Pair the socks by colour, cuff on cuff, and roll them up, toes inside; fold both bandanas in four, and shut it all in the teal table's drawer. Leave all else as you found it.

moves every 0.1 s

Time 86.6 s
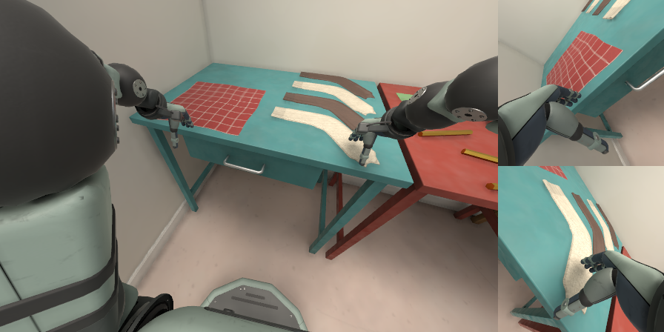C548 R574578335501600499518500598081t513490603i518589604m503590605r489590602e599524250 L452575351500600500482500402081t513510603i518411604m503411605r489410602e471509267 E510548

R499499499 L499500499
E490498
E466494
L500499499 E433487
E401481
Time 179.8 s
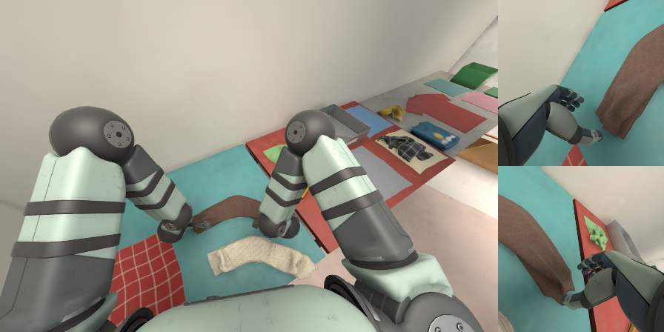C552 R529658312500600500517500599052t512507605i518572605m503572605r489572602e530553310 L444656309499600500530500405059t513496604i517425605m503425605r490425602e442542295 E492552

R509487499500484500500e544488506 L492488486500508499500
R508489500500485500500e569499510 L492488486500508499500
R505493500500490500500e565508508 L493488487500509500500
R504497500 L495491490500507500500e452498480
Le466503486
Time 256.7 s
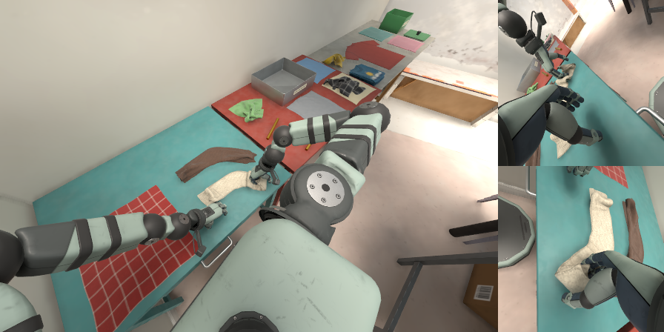C558 R516667332535593495407536513050t513510604i517572604m503572604r489569602e580577330 L470660292500600500432500427059t513496604i517425605m503425605r490425602e417556249 E448558

R500501499502500513500i500497501m500497501
R500501499502500513500
R500500500502500512500e515500481
R500500500502500511500m500498500
R500500499502500511500m500499500
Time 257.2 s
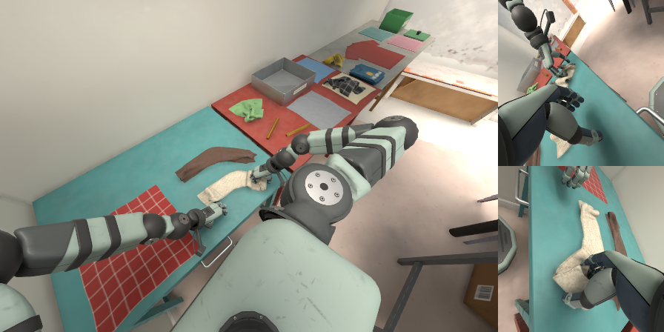C558 R515668332513599498402513514047t513510604i517569605m503569605r489569602e589578319 L469660292500600500432500427059t513496604i517425605m503425605r490425602e417556249 E448558

R501500498502500511500
R502501498502500509500
R503501499501500508500
R503501499501500507500
R501500499501500504500
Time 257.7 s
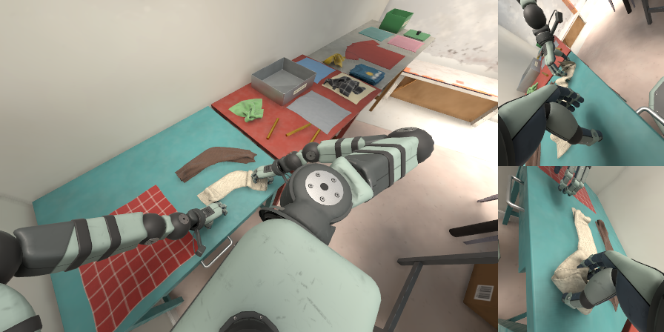C558 R515668332496600501401496514047t513510604i517569605m503569605r489569602e594579311 L469660292500600500432500427059t513496604i517425605m503425605r490425602e417556249 E448558

hold
hold
hold
hold
hold
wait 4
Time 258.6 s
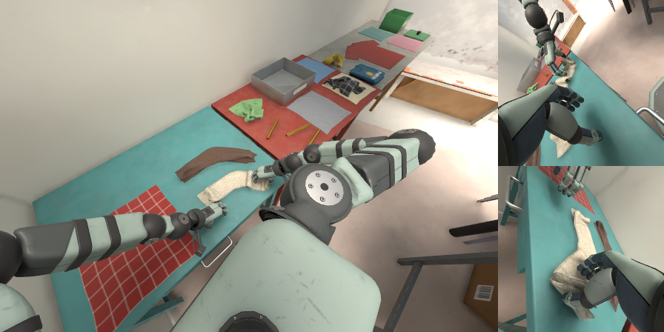C558 R515668332495600501401495514047t513510604i517569605m503569605r489569602e594579310 L469660292500600500432500427059t513496604i517425605m503425605r490425602e417556249 E448558

R498497499499500496500t500497500i500503500m500503500r500504500
R496494499498500492500t500493500i500507500m500507500r500507500
R495494499498500490500t500490500i500510500m500510500r500510500
R495494499498500490500t500491500i500509500m500509500r500509500
R493496499499500491500t500494500m500506500
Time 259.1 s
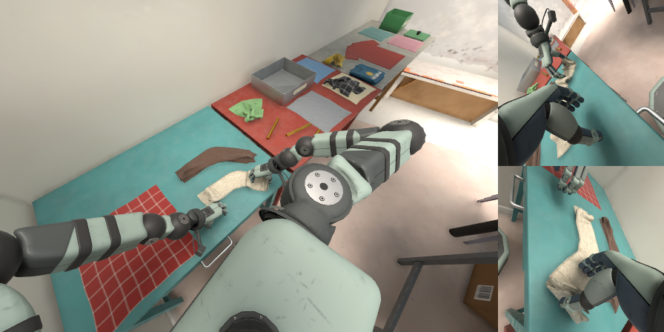C558 R513666332507600498401507514062t512502605i517577605m503576605r489577603e590578317 L469660292500600500432500427059t513496604i517425605m503425605r490425602e417556249 E448558

R492498500499500492500
R491498500499500493500
R491498500499500494500
R491499500500500498500
R492499500501500502500
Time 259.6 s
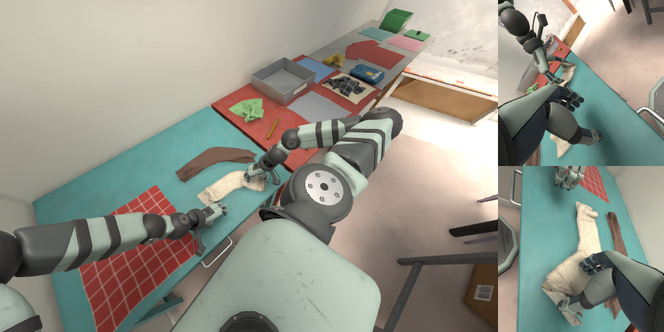C558 R510666332520598497403520513070t512498605i517580605m503580605r489581602e583577327 L470660292500600500432500427059t513496604i517425605m503425605r490425602e417556249 E448558

R493500500501500505500
R494500500501500505500
R496501499501500505500
R498501499501500507500
R500501499501500507500
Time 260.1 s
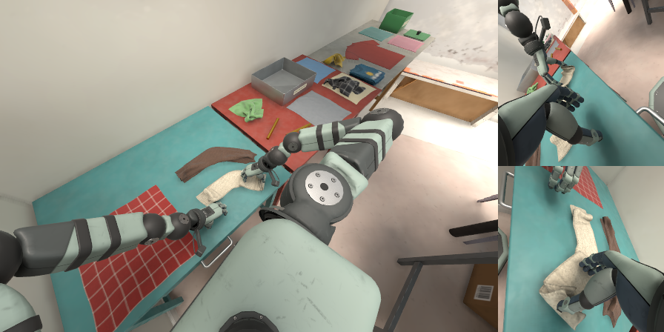C558 R506666333509600498401510514070t512498605i517580605m503580605r489581602e584578325 L470660292500600500432500427059t513496604i517425605m503425605r490425602e417556249 E448558

R500501499501500507500
R501501499501500507500
R502500498501500508500
R503500498502500508500
R503499498502500507500
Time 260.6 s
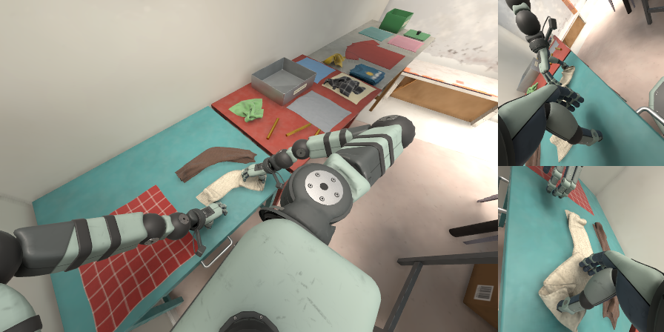C558 R506667333495600500401495514070t512498605i517580605m503580605r489581602e588578320 L470660292500600500432500427059t513496604i517425605m503425605r490425602e417556249 E448558

R502499499501500505500
hold
hold
hold
hold
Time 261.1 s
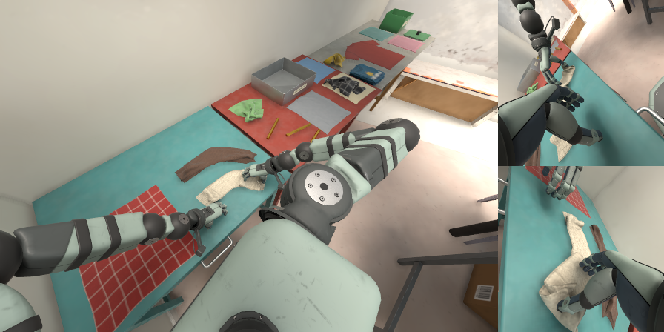C558 R506667333491600501401491514070t512498605i517580605m503580605r489581602e590579318 L470660292500600500432500427059t513496604i517425605m503425605r490425602e417556249 E448558

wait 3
R500501498
R500502498
R500502499
R500502499
R500503499
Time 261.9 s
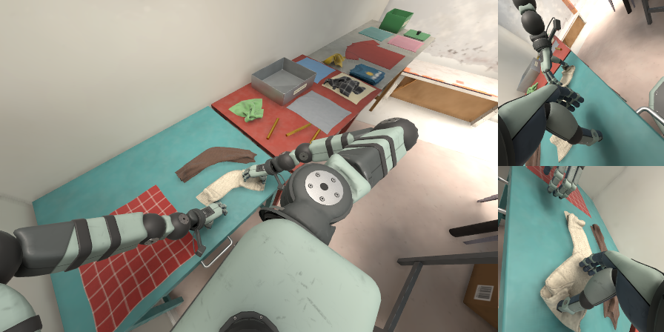C558 R506668333491600501401491514070t512498605i517580605m503580605r489581602e589579319 L470660292500600500432500427059t513496604i517425605m503425605r490425602e417556249 E448558

R500503499
R500502499
R500502499
R500502499
R500502499
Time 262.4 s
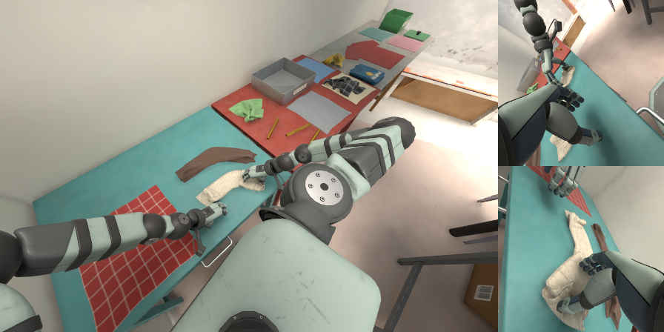C558 R506669333491600501401491514071t512497604i517581605m503581605r489581602e588579320 L470660292500600500432500427059t513496604i517425605m503425605r490425602e417556249 E448558

hold
hold
hold
R501499499
R501498499t501502500
R501497499
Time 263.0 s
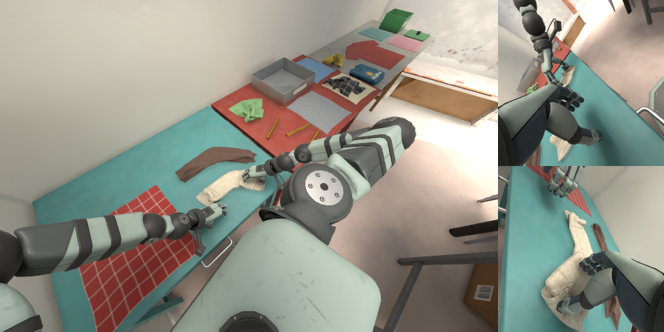C558 R506669333491600501401491514070t513498604i517581605m503581605r489581602e589579320 L470660292500600500432500427059t513496604i517425605m503425605r490425602e417556249 E448558

R501496499
R501495499
R501495499
R501495499t500499500
R501495499
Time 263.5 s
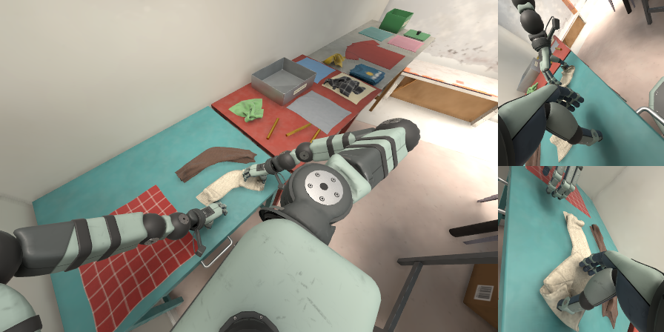C558 R506667333491600501401491514069t513499604i517581605m503581605r489581602e590579318 L470660292500600500432500427059t513496604i517425605m503425605r490425602e417556249 E448558

R501495499
R500495499
hold
hold
hold
Lt504498501i500498500
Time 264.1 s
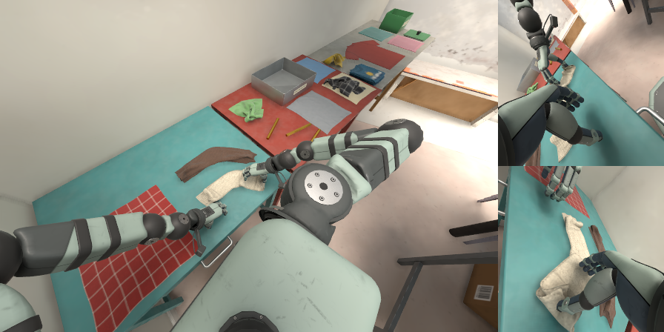C558 R506665333491600501401491514070t513498604i517581605m503581605r489581602e591578317 L470660292500600500432500427059t513496604i517425605m503425605r490425602e417556249 E448558

Lt526483500i501487498m500491501r500496500
Lt544462489i503472490m500474498r499486499
Lt543443473i504463481m500460492r498473494
Lt518435461i504470481m500460484r496460482
Lt493447465i502483488m501471482r497468482
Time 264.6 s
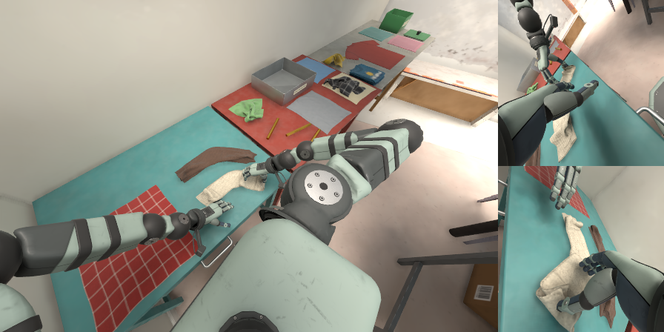C558 R506665333491600501401491514070t513498604i517581605m503581605r489581602e590578317 L470660292500600500432500427038t563435576i521386588m503382596r487391593e417556249 E448558

Lt484468478i501492493
Lt489488492i501498498m500495495r499494494
Lt496501504i501506505m500520514r500507505
Lt494509511i502515513m500568515r502546518
Lt488515515i502520515m501590483r505582498
